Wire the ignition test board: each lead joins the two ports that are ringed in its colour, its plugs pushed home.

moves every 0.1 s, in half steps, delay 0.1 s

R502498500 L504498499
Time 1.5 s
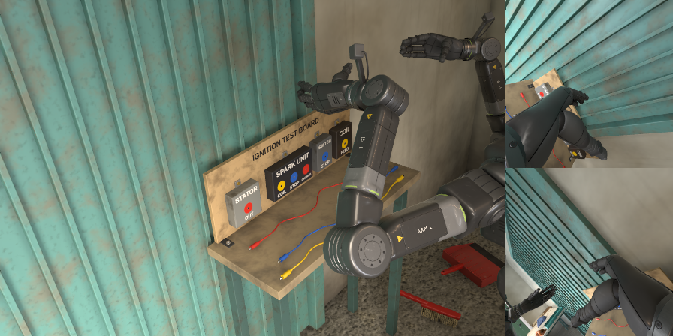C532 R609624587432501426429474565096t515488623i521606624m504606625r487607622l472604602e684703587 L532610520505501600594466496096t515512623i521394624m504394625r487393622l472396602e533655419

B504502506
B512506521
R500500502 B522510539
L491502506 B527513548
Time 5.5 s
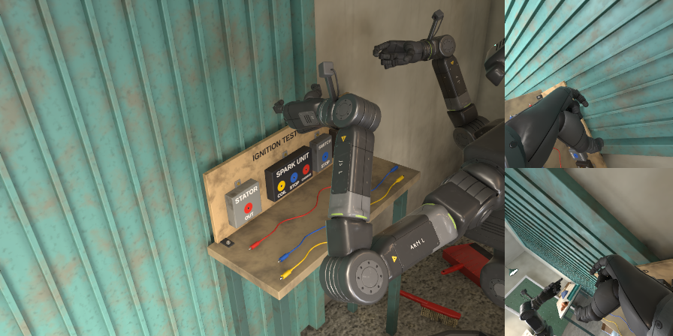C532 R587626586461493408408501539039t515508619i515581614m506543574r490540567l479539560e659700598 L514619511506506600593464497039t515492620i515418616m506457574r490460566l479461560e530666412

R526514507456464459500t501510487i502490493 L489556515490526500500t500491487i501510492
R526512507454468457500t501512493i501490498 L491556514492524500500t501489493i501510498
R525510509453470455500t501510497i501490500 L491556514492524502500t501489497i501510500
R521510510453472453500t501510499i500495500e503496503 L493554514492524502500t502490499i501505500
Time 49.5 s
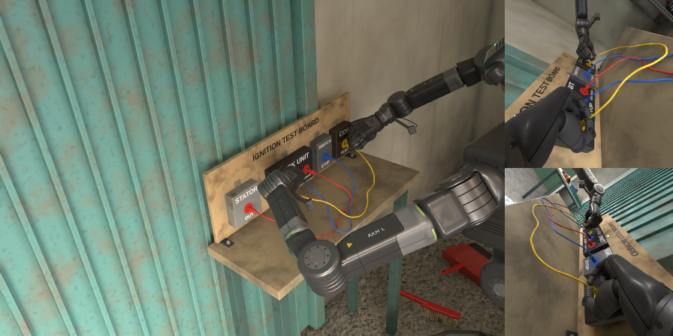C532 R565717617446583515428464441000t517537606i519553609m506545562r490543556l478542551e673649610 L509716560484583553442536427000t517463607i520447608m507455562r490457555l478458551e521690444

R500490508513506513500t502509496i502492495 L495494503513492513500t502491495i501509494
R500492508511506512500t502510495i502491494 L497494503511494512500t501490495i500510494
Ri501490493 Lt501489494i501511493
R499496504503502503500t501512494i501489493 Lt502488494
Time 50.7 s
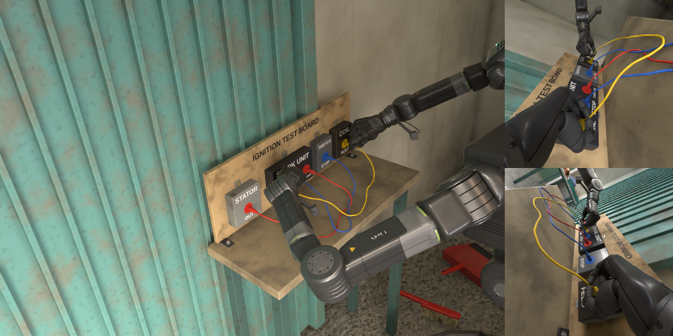C532 R564715618441578521429462441000t517538606i519553609m506545562r490543556l478542551e677653611 L508716560477579557442536427000t517463606i519448608m507455562r490457555l478458551e522691442

R489498517 L483494514
R490498519 L481494515502498502500
R490496519 L482496512
hold
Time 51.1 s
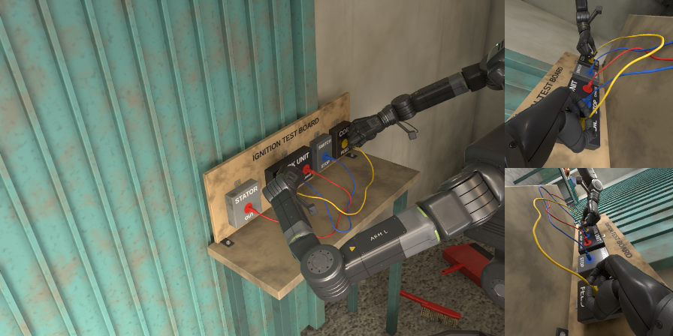C532 R564715618441578521429462440000t517538605i519553608m506545562r490543556l478542551e676653611 L507716561477579557442536427000t517463605i519448608m507455562r490457555l478458551e522692444

R492496518
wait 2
R495496513 L491496506
R500496508 L495496503
R503496503 L500496498
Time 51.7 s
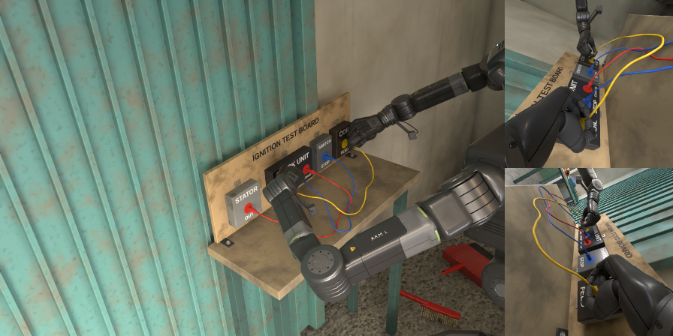C532 R564715618441578521429462441000t517538605i519553608m506545562r490543556l478542551e676653611 L507715561477578557442537427000t517463605i519448608m507455562r490457555l478458551e522691443

R506496499 L505496495
R507496496 L505496495
R507496496 L507496494
Rt502509495i502490493 Lt502492496i502508495
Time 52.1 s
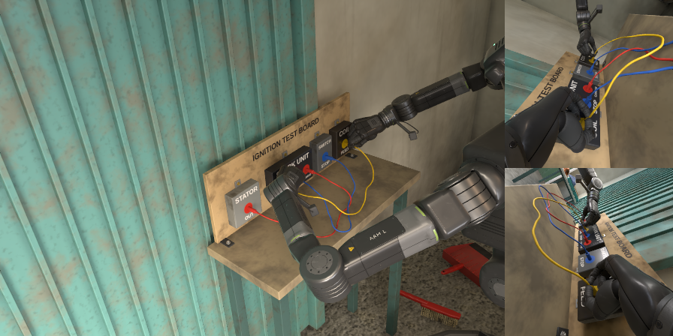C532 R564716618441578522428463441000t517538606i519553609m506545562r490543556l478542551e678653611 L507715561476578558443537427000t517462606i519447609m507455562r490457555l478458551e522691442

Rt502508496i502491494 Lt501495498i501506497
Rt502509495i502490493 Lt501494497i501507496
Rt501509496i500491494 Lt501492496i499508495
Rt501510495i500490493 L505498497t502491495i501510493
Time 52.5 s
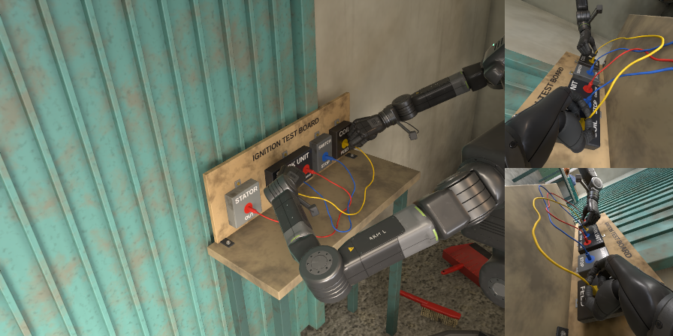C532 R564715618441578522428463441000t518538606i522553609m506545562r490543556l478542551e678653611 L507715560476578558443537427000t516463607i519447609m507455562r490457555l478458551e522691442

R505498495i499489493 Lt502490495
Rt502511494 Lt503488494i503512492
Rt502511494i499489493
hold
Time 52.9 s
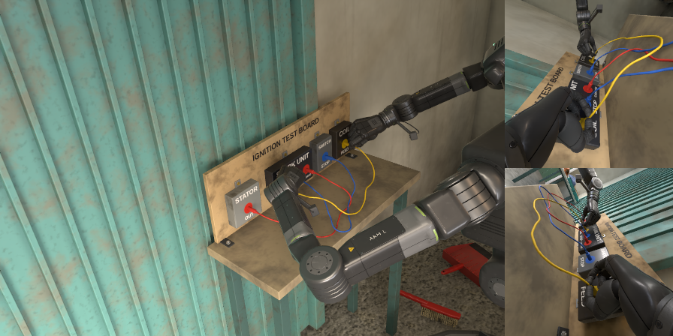C532 R564716618441578522428463441000t516538606i520553609m506545562r490543556l478542551e678653611 L507715560476578557443537427000t516462607i519447609m507455562r490457555l478458551e522691441

Rt503510495i502490493 Lt503489494i502511492
R502496500t502501499i500500497m500499504r500499502l500499501 L502496500t502498498i501500496m500501503r500501502l501501502
R500496502t499488501i498516499m500499508r500499504l501498505 Lt500512501i498484499m500501507r500502506l501501503
Rt499480502i497524499m500499510r500498509 L502496500t499520501i496476499m500501510r501504508l501502508
R504494499t499479502i497524500r500498508l501498507 L503494497t498521502i496477500m500500509r500502508
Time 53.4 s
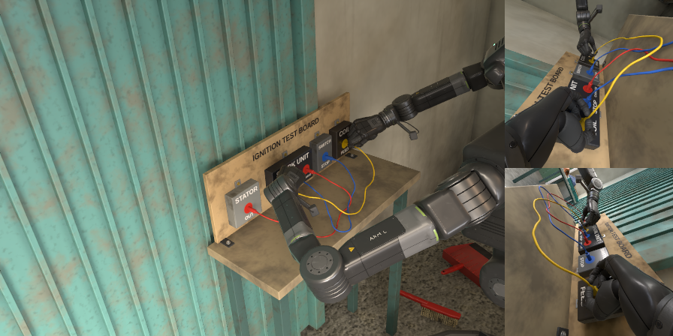C532 R564715618441578522429463441017t515525608i517570608m507544571r490541562l479540555e678653611 L507715560476578558443537427017t516476608i517430608m507457571r490460562l479460556e522691442

R513486495t500486501i498513499m500500505r500499505 L506484490t499513501
R525470492500504502500t500495499i500504500r500500502 L510470479502498502500t500505500i500496500r500500502
R541450489503508505500r500500501 L514450462507494503500t500501499r500500501
R552436486504512509500t500500499 L517436447509488504500t500500499
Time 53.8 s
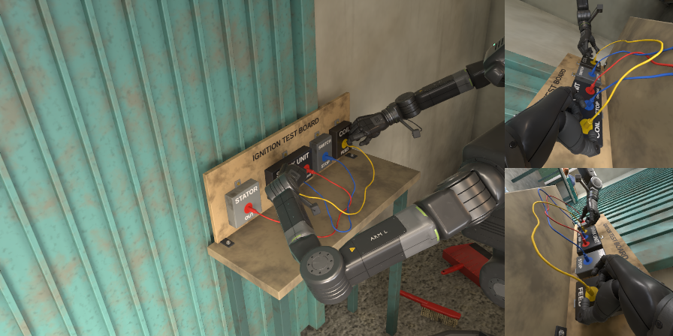C532 R570709617440576525427462443030t515516607i516578608m507544574r490540566l479539559e684650611 L509709555474577559444538426030t515484607i516422608m507456574r490460566l479460559e522688437

R564424486507514511500 L517424437511486506500t501500499
R571420486507516513500t501500500 L515418431512484508500
R573418488507520513500 L513418428514482507500
R570426491507522515500 L510426432514480507500
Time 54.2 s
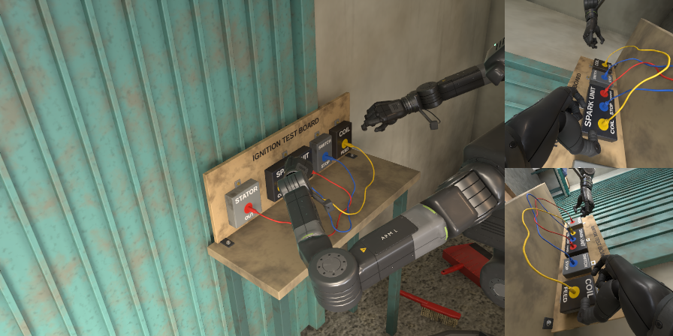C532 R581695615438571534425458449030t516516607i516578608m507544574r490540566l479539559e703646608 L511695543465571561450541424030t516484607i516422608m507456574r490460566l479460559e526673420

R558440495507520515500 L506442445514480507500
R540460497507518513500 L504458462514482507500
R520478500504512507500 L504478481509488504500
R508490500503508503500 L502490491507494503500
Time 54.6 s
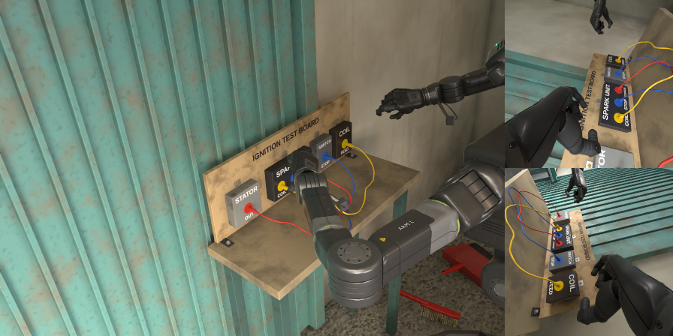C532 R590685614437563545423454457030t516516607i516578608m507544574r490540566l479539559e715648604 L512685535454563562457546422030t516484607i516422608m507456574r490460566l479460559e531659409

hold
L500498500
hold
hold
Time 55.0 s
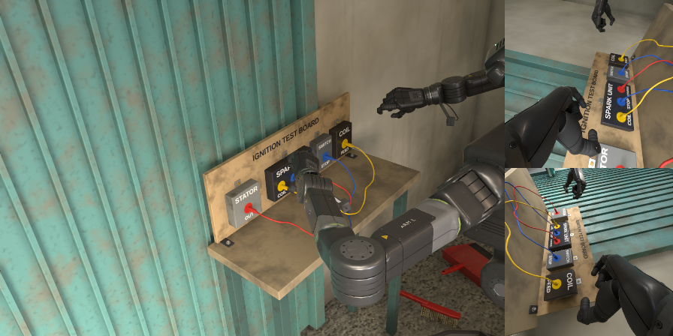C532 R590685614438563546422454458030t516516607i516578608m507544574r490540566l479539559e715649604 L511685534453562563458547422030t516484607i516422608m507456574r490460566l479460559e532658409

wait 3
L500500500
R500500500
hold
hold
R502498500500500502500
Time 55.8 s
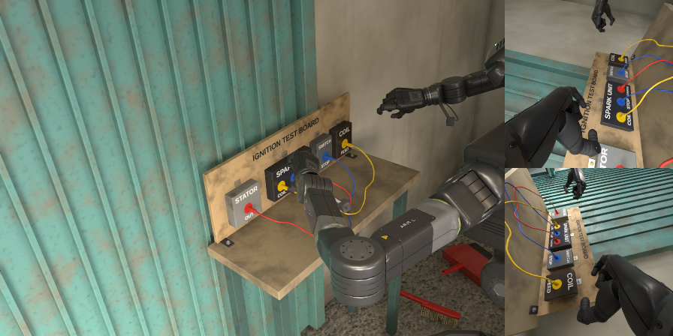C532 R590685614438563546422454458030t516516607i516578608m507544574r490540566l479539559e715649604 L511685534453562563458547422030t516484607i516422608m507456574r490460566l479460559e532658409

hold
R502498500
hold
hold
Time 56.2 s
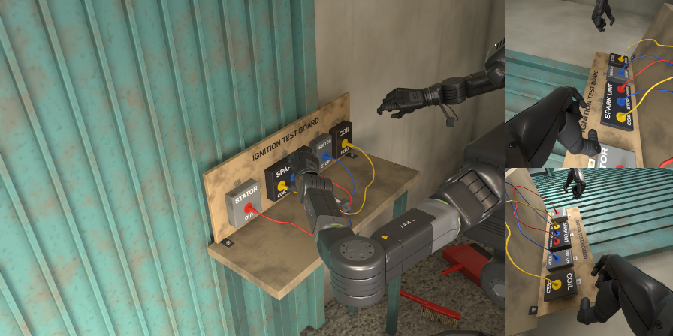C532 R590685614437562546422453457030t516516607i516578608m507544574r490540566l479539559e716650604 L511685534453562563458547422030t516484607i516422608m507456574r490460566l479460559e532658409

hold
hold
hold
hold
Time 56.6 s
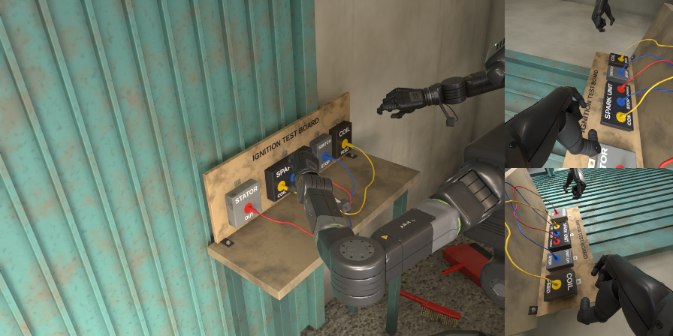C532 R590685614437562546422453457030t516516607i516578608m507544574r490540566l479539559e716650604 L511685534453562563458547422030t516484607i516422608m507456574r490460566l479460559e532658409

hold
hold
hold
hold
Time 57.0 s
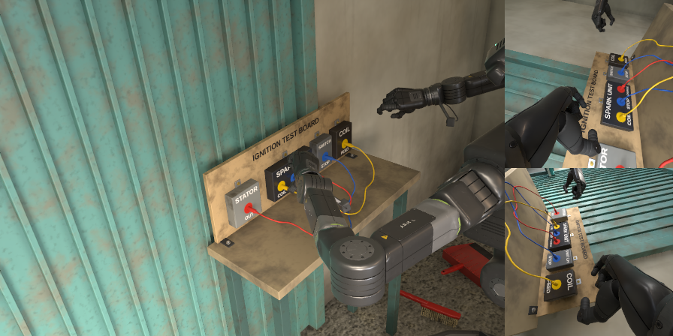C532 R590685614437562546422453457030t516516607i516578608m507544574r490540566l479539559e716650604 L511685534453562563458547422030t516484607i516422608m507456574r490460566l479460559e532658409

done
